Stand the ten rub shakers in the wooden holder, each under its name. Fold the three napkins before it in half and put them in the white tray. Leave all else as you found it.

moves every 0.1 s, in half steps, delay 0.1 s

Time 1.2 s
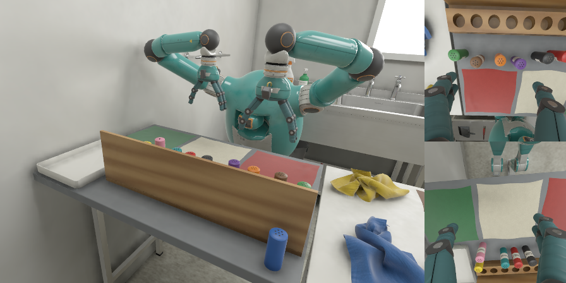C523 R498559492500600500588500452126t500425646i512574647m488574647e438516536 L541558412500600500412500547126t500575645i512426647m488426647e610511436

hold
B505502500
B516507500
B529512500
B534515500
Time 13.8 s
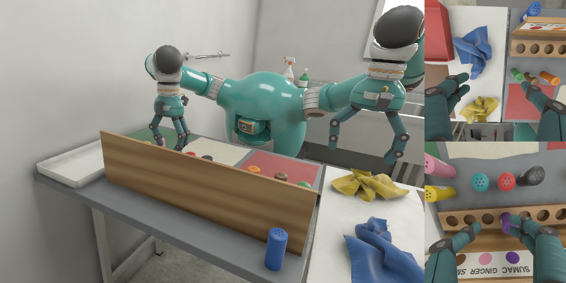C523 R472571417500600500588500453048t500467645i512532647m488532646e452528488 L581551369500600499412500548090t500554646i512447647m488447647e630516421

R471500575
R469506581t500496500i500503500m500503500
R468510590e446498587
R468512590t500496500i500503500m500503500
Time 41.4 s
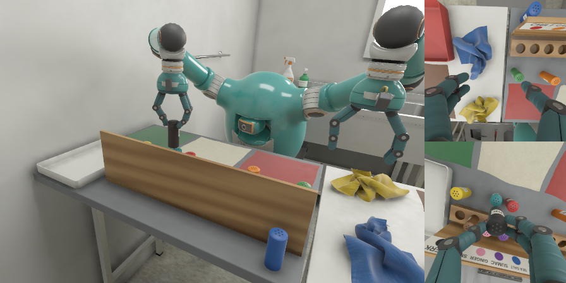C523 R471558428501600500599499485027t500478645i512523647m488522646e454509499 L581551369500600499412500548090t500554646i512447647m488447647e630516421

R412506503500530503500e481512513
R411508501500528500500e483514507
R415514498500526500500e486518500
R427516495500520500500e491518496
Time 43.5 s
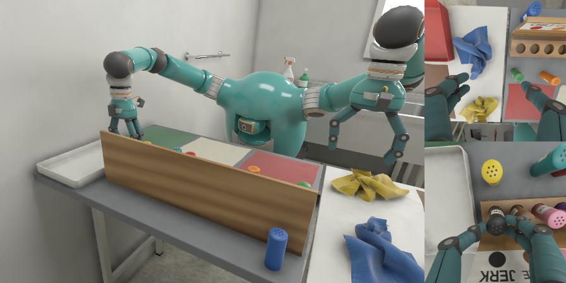C523 R438578425501600501589500454027t500478645i512523647m488522646e446523498 L581551369500600499412500548090t500554646i512447647m488447647e630516421

R500518500
R500512500
R500508500
hold
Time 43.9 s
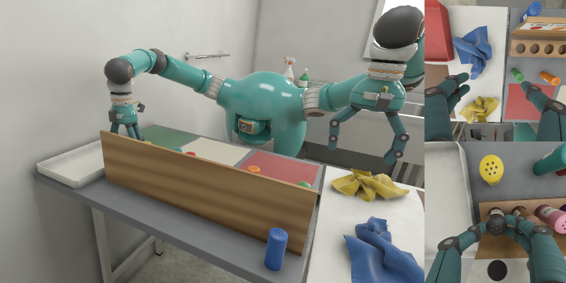C523 R438582425501600501589500454027t500478645i512523647m488522646e445523498 L581551369500600499412500548090t500554646i512447647m488447647e630516421

hold
Rt500507498i500494499m500495499
Rt500500499i500499500m500499500
Rt500498500i500502500m500502500
Rt500497500i500503500m500503500
Rt500497500i500504500m500504500
Rt500497500i500504500m500504500
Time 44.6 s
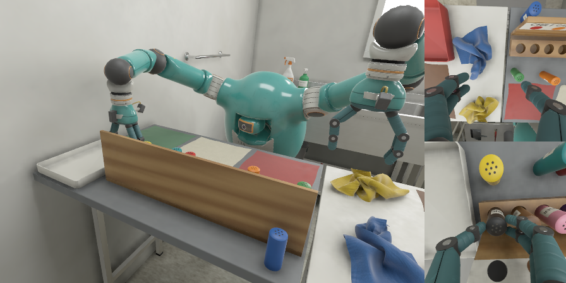C523 R438582425501600501589500454033t500475646i512525647m488525647e445524498 L581551369500600499412500548090t500554646i512447647m488447647e630516421

Rm500502500
hold
hold
hold
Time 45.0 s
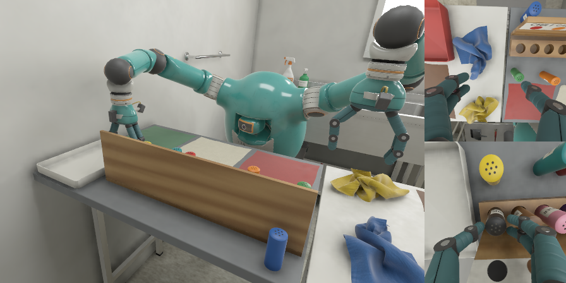C523 R438582425501600501589499454038t500473646i512528647m488527647e445524498 L581551369500600499412500548090t500554646i512447647m488447647e630516421

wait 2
R500490500t500498500
R502478501i500501500m500501500
R502468501t500498500
R499466502t500498500m500502500
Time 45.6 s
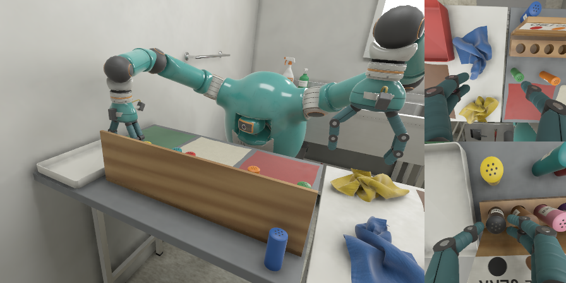C523 R438579425501600501589499454039t500472646i512529647m488527647e445523498 L581551369500600499412500548090t500554646i512447647m488447647e630516421

R498466503
R497470505t500498500m500502500
R495476507
R495482507
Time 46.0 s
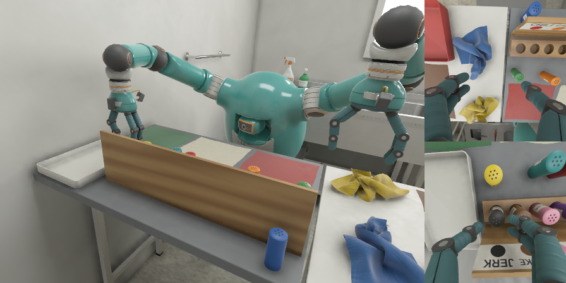C523 R438572425501600501589499454042t500470646i512529647m488529647e446520499 L581551369500600499412500548090t500554646i512447647m488447647e630516421

hold
hold
hold
B500500495
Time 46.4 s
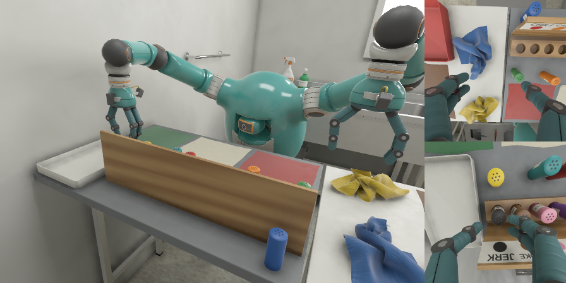C523 R437570426501600501589499454044t500469646i512529647m488530647e446520499 L581551369500600499412500548090t500554646i512447647m488447647e630516421

B500500482
B500500464
B500500449
B500500440
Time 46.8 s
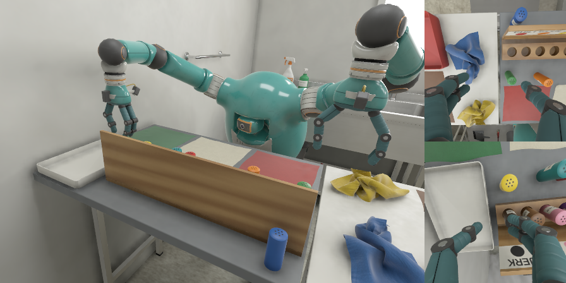C523 R429570436501600501585500447044t500469646i512529647m488530647e444520506 L569551368500600500416500554090t500554646i512447647m488447647e623516418

B500500439
B500500445
B500500458
B500500476
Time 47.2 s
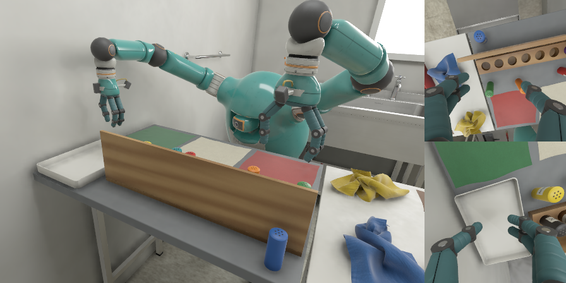C523 R414570462501600500575499433044t500469646i512529647m488530647e441520528 L539551371500600500426500568090t500554646i512447647m488447647e601516410

R501500498500500500500
hold
hold
hold
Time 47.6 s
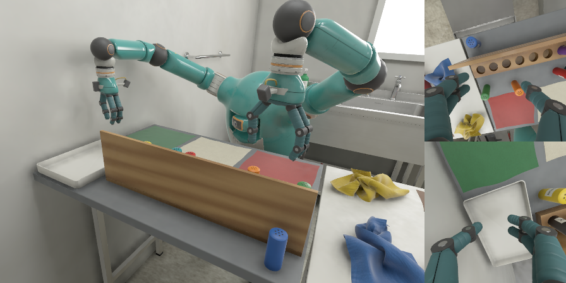C523 R412570465501600500573499432044t500469646i512529647m488530647e440520533 L535551371500600500428500570090t500554646i512447647m488447647e596516409

hold
R500500500 L500502486500496500500t500498500i500501500m500501500
L502504470499492502500t500495500i500504500m500504500
L503506451498486503500t500494500
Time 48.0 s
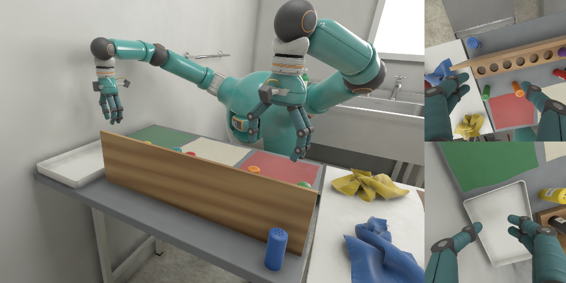C523 R412570465501600500573499432044t500469646i512529647m488530647e440520533 L535551369500600499427500568089t500554646i512447647m488447647e595516408

L502508435496482502500t500485499i500510500m500510500
L502510428496480502500t500498500i500505500m500505500
L502512428495480504500t500501500i500505500m500505500
L502516435496482502500t500503500i500503500m500503500
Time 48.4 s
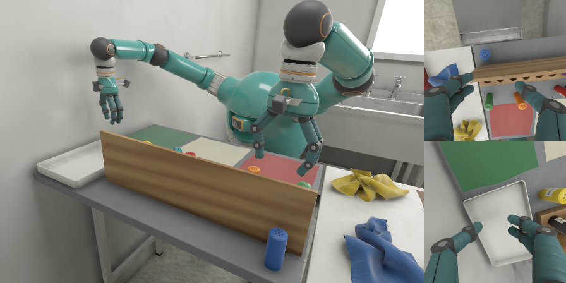C523 R412570465501600500573499432044t500469646i512529647m488530647e440520533 L536553355498600497418500558072t500544646i512455647m488455647e588518408

L502520450497486500500i500504500m500504500
L499532467497490500500t500497500
L501548478498492499500t500496500i500504500m500504500
L502566484500494500500t500495500
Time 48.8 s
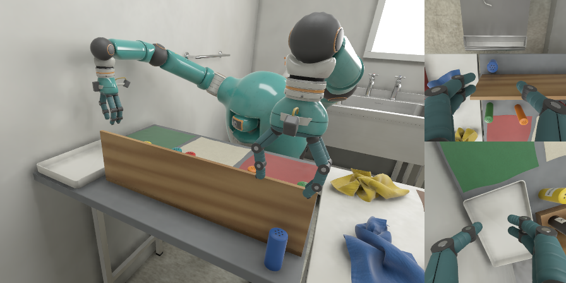C523 R412570465501600500573499432044t500469646i512529647m488530647e440520533 L536559346497600495413500549070t500546646i512458647m488458647e579521407

L499576487502496501500t500496500
L499566492503496500500t500493500i500506500m500506500
L499548494t500498500i500501500m500501500
L501524498
